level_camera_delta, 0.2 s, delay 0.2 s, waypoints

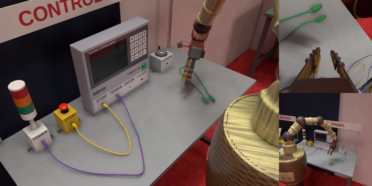R 227 756 1036, -20 95 -25, -9 -27 -96, 35. Base. Camera 1735, -1 63 78, 100 2 0

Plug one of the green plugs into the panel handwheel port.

R563510506496554472500 B501501500
